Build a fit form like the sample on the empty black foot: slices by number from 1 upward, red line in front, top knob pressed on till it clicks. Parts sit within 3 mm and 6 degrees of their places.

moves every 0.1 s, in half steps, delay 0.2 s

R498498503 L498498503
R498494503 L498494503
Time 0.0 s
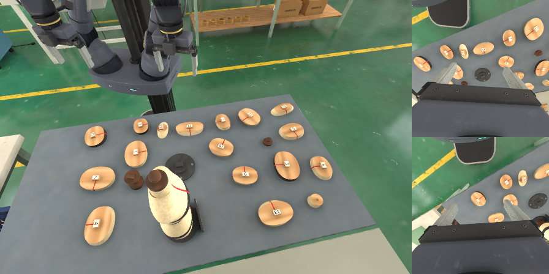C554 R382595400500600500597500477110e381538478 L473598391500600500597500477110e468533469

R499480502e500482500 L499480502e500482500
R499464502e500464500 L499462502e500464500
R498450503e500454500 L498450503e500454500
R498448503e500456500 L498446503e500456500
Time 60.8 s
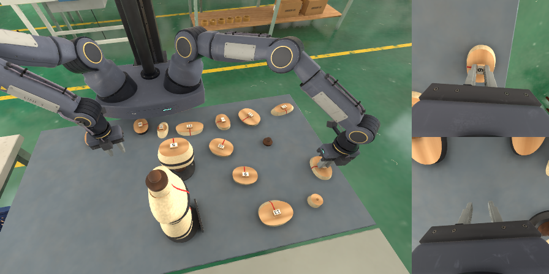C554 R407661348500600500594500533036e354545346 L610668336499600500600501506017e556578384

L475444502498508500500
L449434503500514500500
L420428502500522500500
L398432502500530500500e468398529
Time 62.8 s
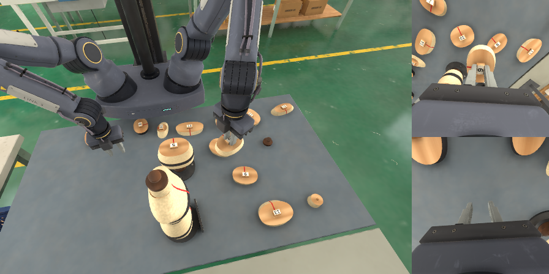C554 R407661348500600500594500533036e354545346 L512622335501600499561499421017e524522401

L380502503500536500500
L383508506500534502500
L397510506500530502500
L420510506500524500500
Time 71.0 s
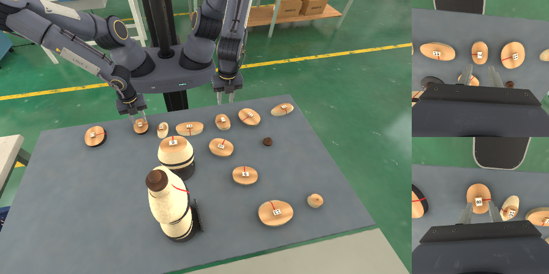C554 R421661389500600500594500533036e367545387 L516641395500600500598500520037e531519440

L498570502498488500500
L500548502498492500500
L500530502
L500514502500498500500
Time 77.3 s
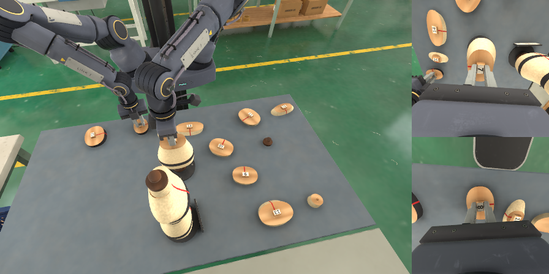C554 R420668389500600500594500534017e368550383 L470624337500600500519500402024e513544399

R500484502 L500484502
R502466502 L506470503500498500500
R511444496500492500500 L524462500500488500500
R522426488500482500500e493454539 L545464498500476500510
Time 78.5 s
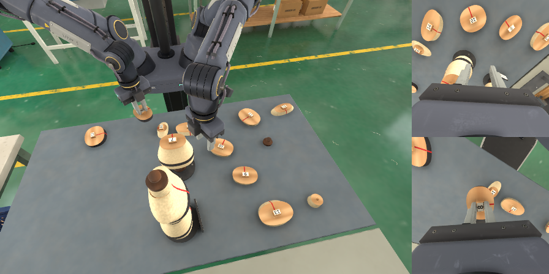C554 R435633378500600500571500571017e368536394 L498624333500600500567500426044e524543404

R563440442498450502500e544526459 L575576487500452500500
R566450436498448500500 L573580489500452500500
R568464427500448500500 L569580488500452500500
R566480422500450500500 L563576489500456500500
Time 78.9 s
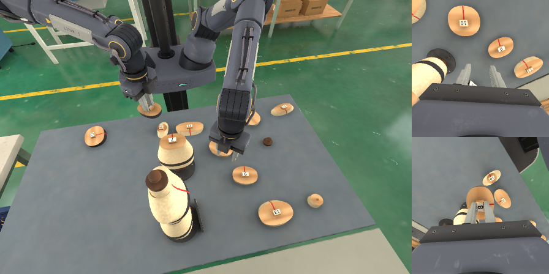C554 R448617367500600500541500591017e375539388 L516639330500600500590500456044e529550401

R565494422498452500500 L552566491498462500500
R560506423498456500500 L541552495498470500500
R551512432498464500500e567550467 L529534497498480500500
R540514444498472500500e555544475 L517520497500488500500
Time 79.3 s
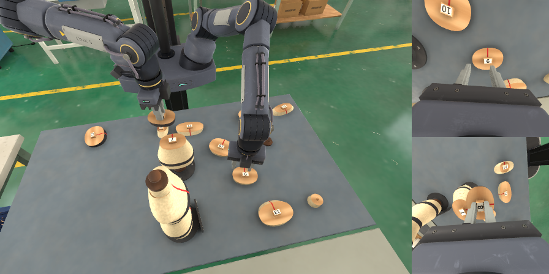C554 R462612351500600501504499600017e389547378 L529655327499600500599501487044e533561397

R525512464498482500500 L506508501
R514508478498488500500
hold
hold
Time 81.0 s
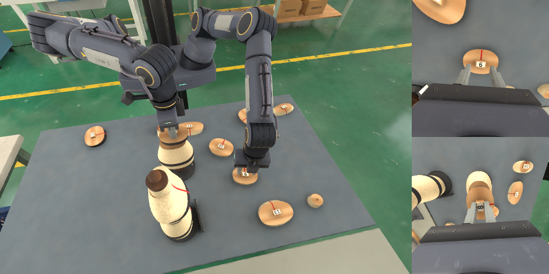C554 R471616337500600500481500598017e401556373 L534662326499600500600501497044e534565396

R494508501 L497522504
R497510504 L498514502498500500460
R498512502 L500506502498500500460
R500512502 L499502504500500500460
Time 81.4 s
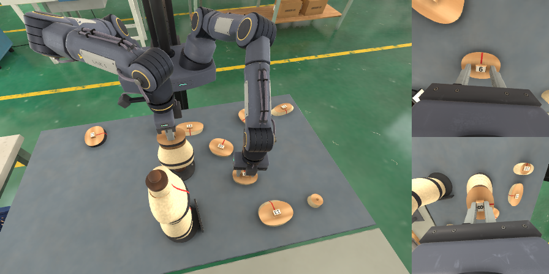C554 R469617337500600500481500598017e400557373 L533667326499600500600501498044e534568395

R500512502 L500498502500500500465
R499508504 L498498502
R497504504
hold
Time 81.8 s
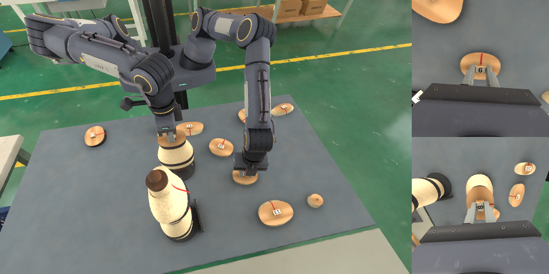C554 R470620337500600500481500598017e400558372 L534668326499600500600501498025e534569395

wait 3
R500498502500500500517
hold
hold
R498500502
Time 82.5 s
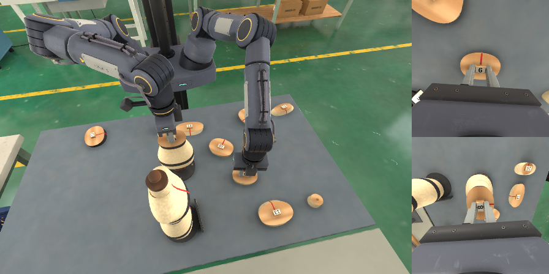C554 R469621337500600500481500598017e399558372 L533668326500600500600500498025e534569395

hold
hold
R498490502 L498488502
R497476504 L498472502e503492505
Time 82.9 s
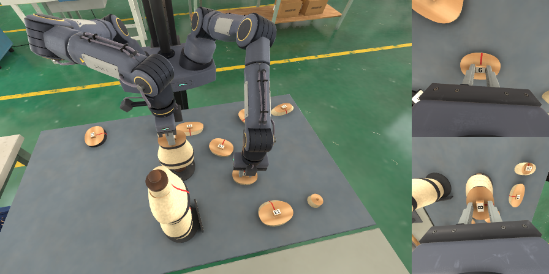C554 R469621337500600500481500598034e399558372 L533668326499600500600501498025e534569395

R486466508498506500500 L492442501e500474510
R465466516498514500500 L484410501500498498500e492456513
R435476525500524500503 L466384498500494498500
R411496533500534500500e415474522 L456376498500492500500
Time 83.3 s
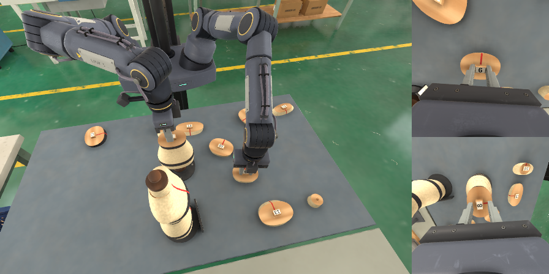C554 R469617337500600500482500598034e399556373 L533662326499600500600501498025e534566396

R396514539500540500500e401476529 L445372499500492500500
R391528542500542500500e402478538 L437374501502492500500
R391538542502542500500 L426380503502490500500
R395542540502542500500 L418390506500490500500
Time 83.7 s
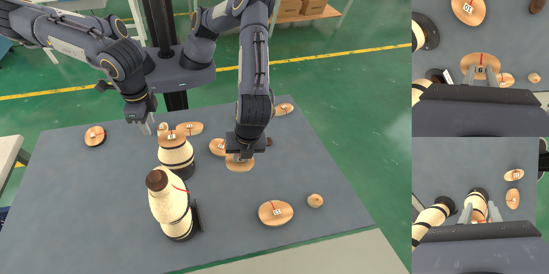C554 R449617344500600499509501600037e382549378 L523634325500600499600500504025e529552400

R397548541500542500500 L403406511500490500500
R397552541500540500500 L387424517500490500500
R397556541500540500500e436490552 L376450523500490500500
R402556540500538500500 L373480526500490500500
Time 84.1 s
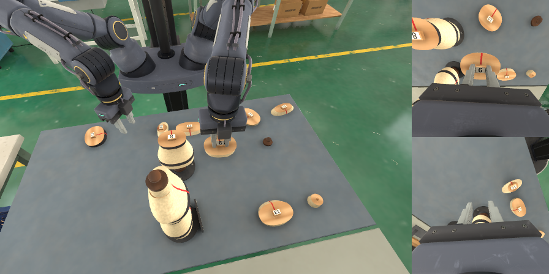C554 R427626353500600499539501592037e364544389 L504612327500600500599500511025e520542403

R402560540500538500500 L381502528500490500500
R400560539500540500500 L400516527
R404558538500540500500 L431518520500496502500
R404558536500538500500e460504540 L457514515
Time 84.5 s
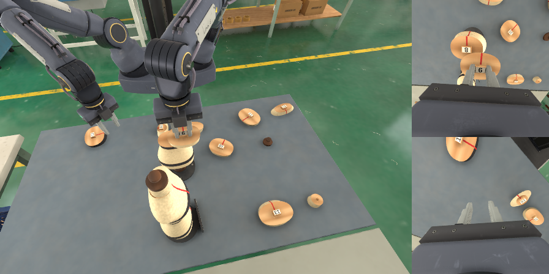C554 R406639361500600499563501578037e352542400 L478609332501600500598499518025e508537404

R406556538500538500500e461510538 L478508508500498502500
R408554539500538500500 L493502505
R417548534500534500500
R430540528500528500500
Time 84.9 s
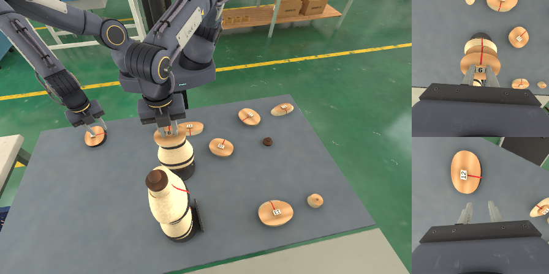C554 R385652368500600500583500556037e344542410 L470612334500600500598500520025e503537404

R447530523500520500500
R467518514500514502500
R483510507500508502500
hold
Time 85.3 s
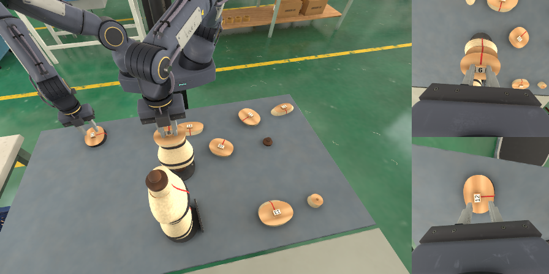C554 R371660373501600500592500540037e339543415 L470612334500600500598500520025e503537404

hold
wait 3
R504498503 L504498503
hold
R504498503
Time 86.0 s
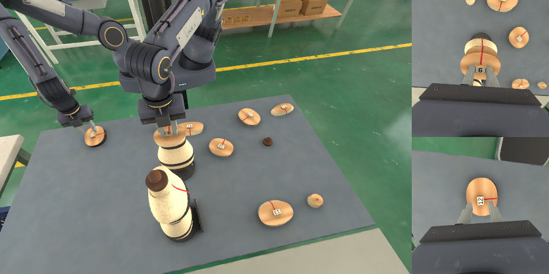C554 R370661374500600500593500538037e339543415 L470612334500600500598500520025e503537404

hold
hold
L502500511
L501502518
L500504520
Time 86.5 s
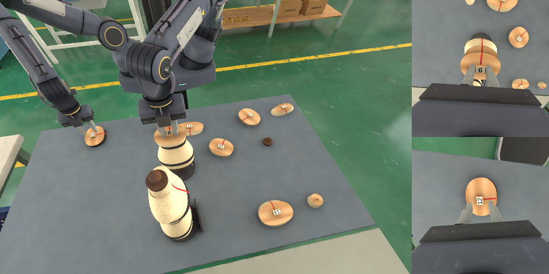C554 R370661374500600500593500538037e339543415 L470612334500600500598500520025e504537404

L500504514
L501506506
L501510504
L502512502
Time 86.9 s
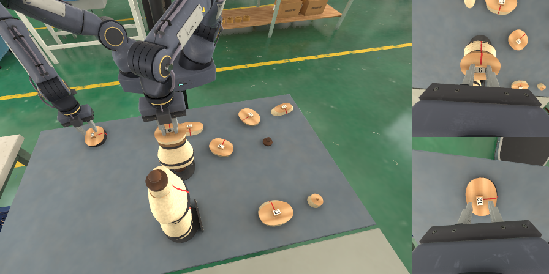C554 R370661374500600500593500538037e339543415 L470613337500600500598500520025e504535405

L502512502
L502510502
L502508502
L502504502
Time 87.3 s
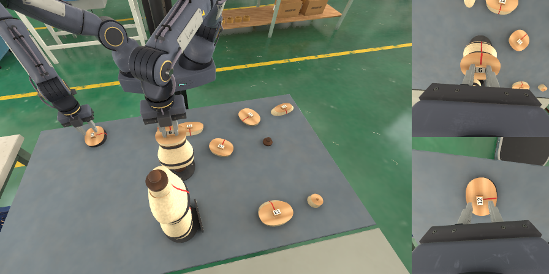C554 R370661374500600500593500538037e339543415 L470616337500600500598500520025e504536405

hold
hold
L502500502500500500517
hold
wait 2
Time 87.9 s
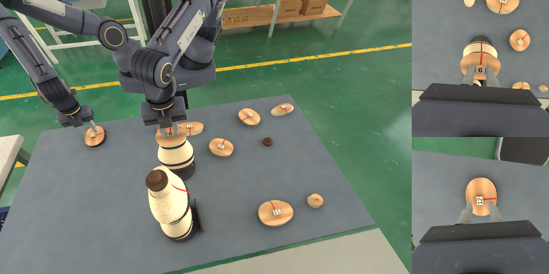C554 R370661374500600500593500538037e339543415 L470617337500600500598500520025e504536404

hold
L501498504
L501490504
L503476505
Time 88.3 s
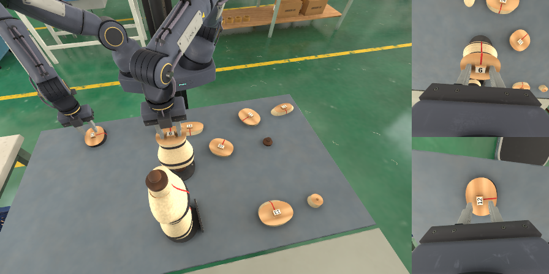C554 R370661374500600500593500538037e339543415 L470617337500600500598500520042e504536404

L512464512500504500500
L530460526500512500500e530480524
L553472544500520500503
L577490558500528500500
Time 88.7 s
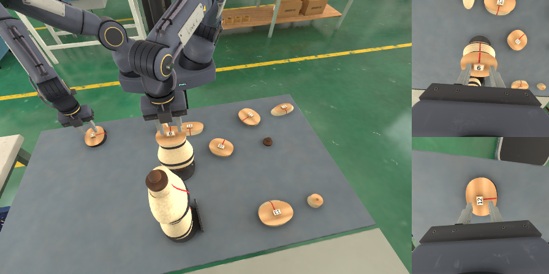C554 R370661374500600500593500538037e339543415 L470613338500600500598500519042e505534406

L588518564500532500500
L589544560500534500500
L582568551500532500500
L574584539500530500500
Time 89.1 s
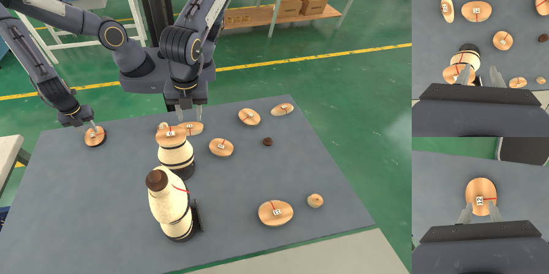C554 R370661374500600500593500538037e339543415 L487612350500600499600500497045e517528416

L566598530502526500500
L557608520500524498500
L551612513500522500500
L543608508500520500500
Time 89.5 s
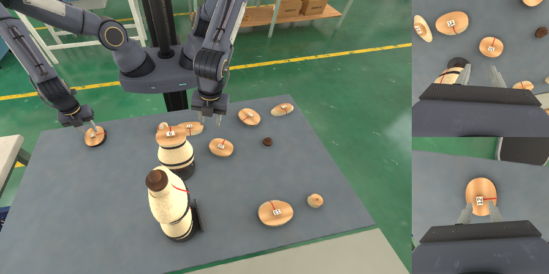C554 R370661374500600500593500538037e339543415 L501631357500600500597500476045e527529419

L538600505500518500500e525554460
L526580503498514500500e520548467
L520562503498510500500
L512540502
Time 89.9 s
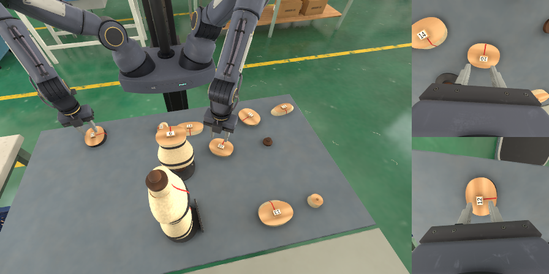C554 R370661374500600500593500538037e339543415 L510653358500600500593500462045e532539411

L506518501500502500500
L504506501
hold
hold
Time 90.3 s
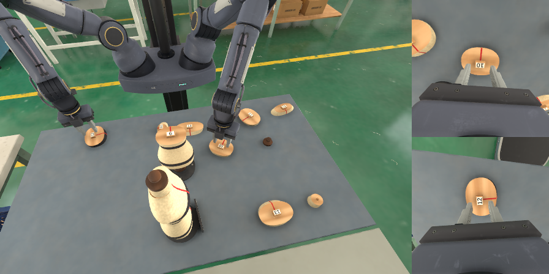C554 R370661374500600500593500538037e339543415 L512661358500600500591500459045e534545408

L500498502
hold
hold
L500498502
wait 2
L498506502
L498514502500502500500
L498524500
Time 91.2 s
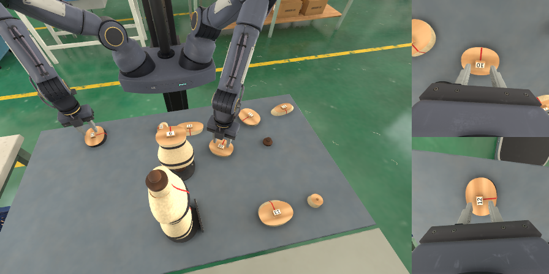C554 R370661374500600500593500538037e339543415 L512661358500600500591500459045e534545407

L500526500
L500522502
L501516504498500500460
L502508502498500500460
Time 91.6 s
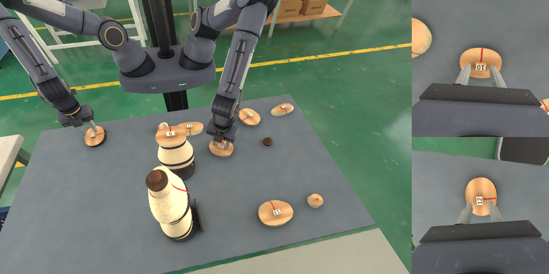C554 R370661374500600500593500538037e339543415 L511666358500600500591500458045e533548405

L500502502500500500460
L500498500
L500498502500500500468
hold
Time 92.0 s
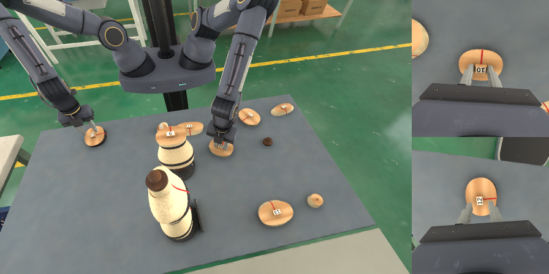C554 R370661374500600500593500538037e339543415 L511668358500600500591500458026e533549404

L502496502
L502482502
L500464502
L500436502
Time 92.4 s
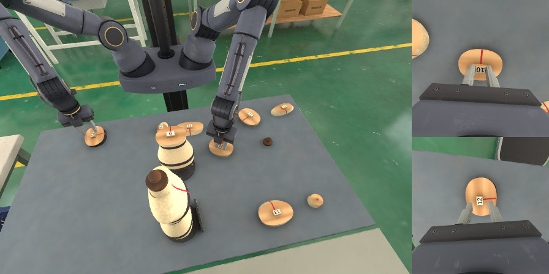C554 R370661374500600500593500538037e339543415 L512667358500600500591500458025e533549404

L497410504500498500500
L493390507500494500500
L488380510500492500500
L482372509500488500500
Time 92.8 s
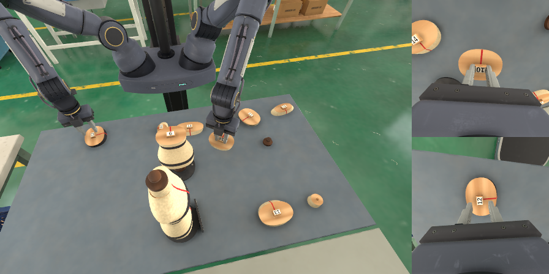C554 R370661374500600500593500538037e339543415 L511652358500600499591500459025e533541410

L477376506502484500500
L467378500502480500500
L458384495500478500500e481472529
L444396484500474500500
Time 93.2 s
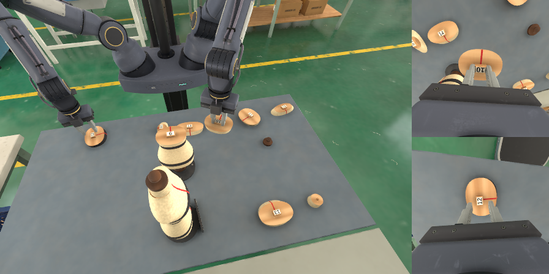C554 R370661374500600500593500538037e339543415 L507626360500600500595500469025e531529422

L434412470500470500500
L421438452500468500500
L413462438500466502500
L414492434500468502500
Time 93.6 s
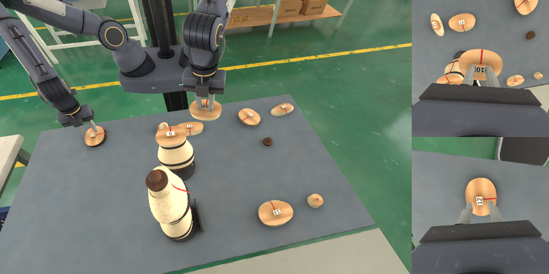C554 R370661374500600500593500538037e339543415 L494605355500600500599500488025e525524425

L422510435498472500500
L435518444498476500500
L449520454498482500500
L469516470498488502500
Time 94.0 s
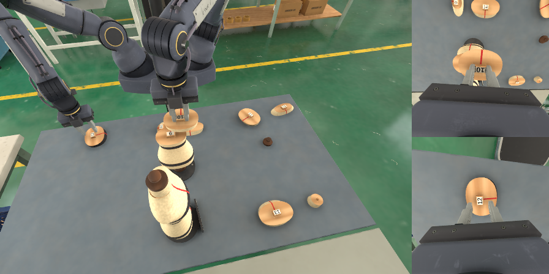C554 R370661374500600500593500538037e339543415 L477604341500600500599500511025e512530412

L483510483
L495504495500496500500
L500500500500498500500
hold
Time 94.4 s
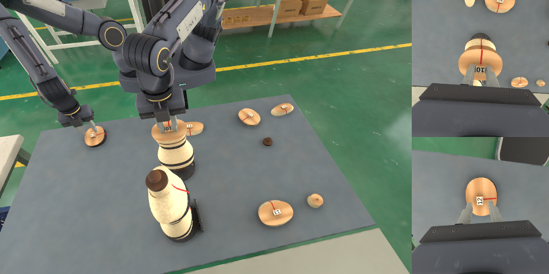C554 R370661374500600500593500538037e339543415 L470608334500600500598500518025e504536405

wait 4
L504498503
hold
hold
hold
L500500510
L499502516
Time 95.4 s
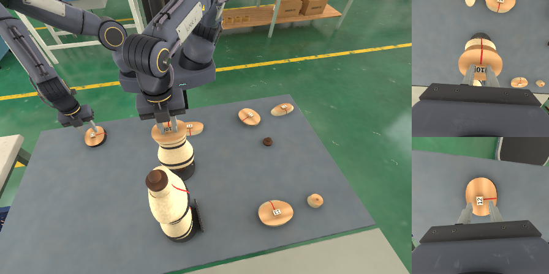C554 R370661374500600500593500538037e339543415 L470608334500600500598500519025e504536404

L499502516
L502504513
L503508507
L501510504
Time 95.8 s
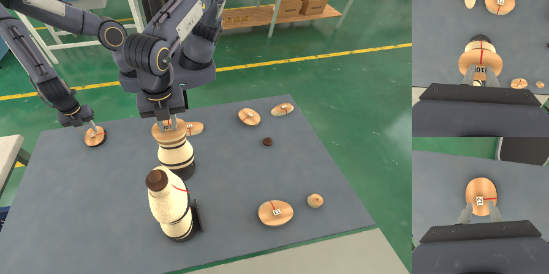C554 R370661374500600500593500538037e339543415 L470608336500600500598500519025e505535406

L502512502
L502512502
L502510502
L502508502
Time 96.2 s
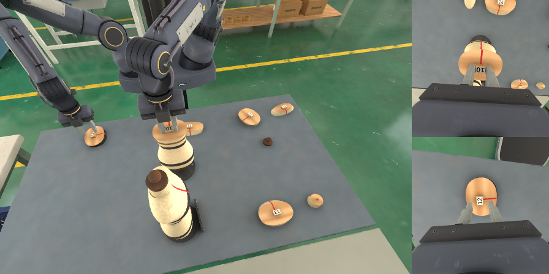C554 R370661374500600500593500538037e339543415 L470611337500600500598500519025e505535405

hold
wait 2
L502500502500500500517
hold
hold
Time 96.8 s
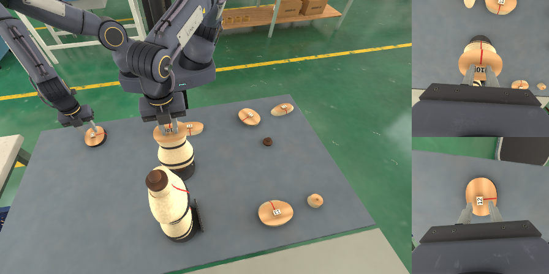C554 R370661374500600500593500538037e339543415 L470613337500600500598500519025e505536405

hold
hold
hold
L501490504
L503474505
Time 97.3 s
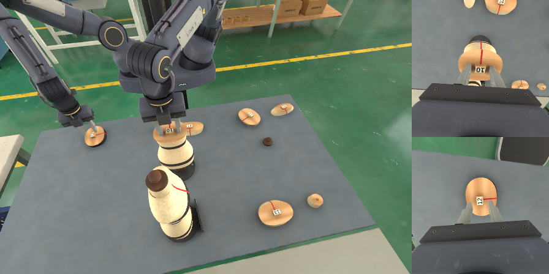C554 R370661374500600500593500538037e339543415 L470613337500600500598500519042e505536405

L516464515500498500500
L537466533500496500500
L561480555500490500494
L584498574500486502500
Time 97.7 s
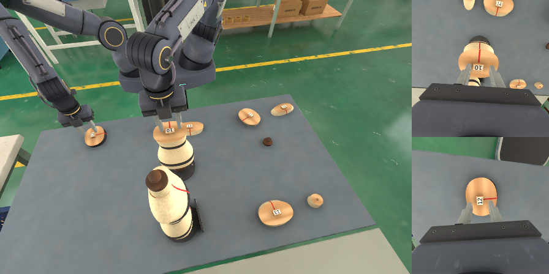C554 R370661374500600500593500538037e339543415 L472608339500600500598500520042e506534407

L597520584500484500500
L600538587500484500500e563470570
L599552584500484500500
L595560582500484500500
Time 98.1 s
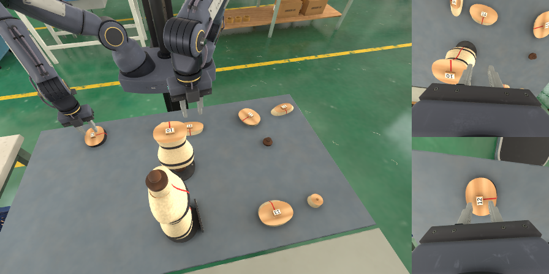C554 R370661374500600500593500538037e339543415 L489609354500600499596500529036e517525420

L592568579500484500500
L590572577502486500500
L589576572502486500500
L589578572500486500500
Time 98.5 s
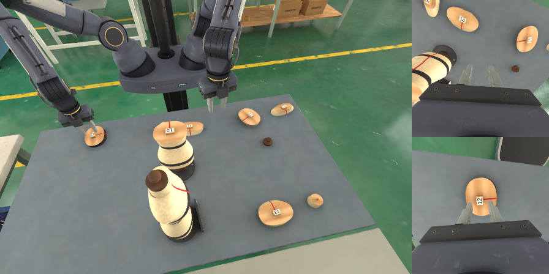C554 R370661374500600500593500538037e339543415 L508623370500600499592501540036e527521433

L585578570500486500500
L585580570500486500500
L587582570500486500500
L584578568500486500500
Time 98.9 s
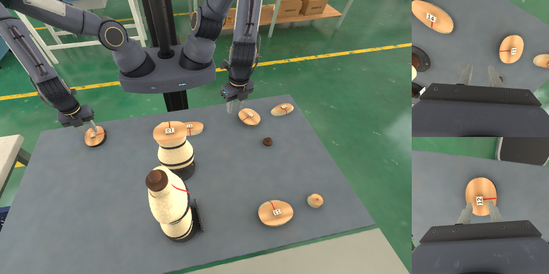C554 R370661374500600500593500538037e339543415 L527639385500600500587501549036e533522437

L576570562500486498500
L564558552500490498500
R500498502 L546544539500492500500
L528528523
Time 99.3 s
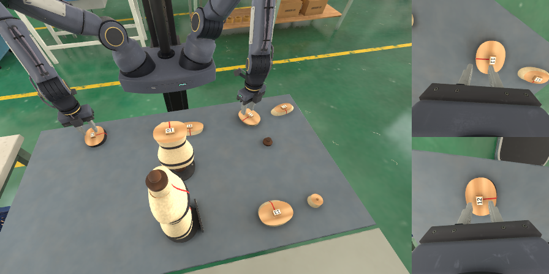C554 R370661374500600500593500538037e339543415 L543656398500600500582500558036e541527435

L516514513
L507504507498498498500
hold
L500498502500500500500
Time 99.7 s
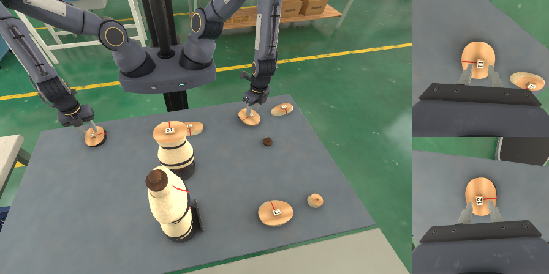C554 R370661374500600500593500538037e339543415 L549661403499600500580501560036e545531434

hold
hold
L496506501
L494514501
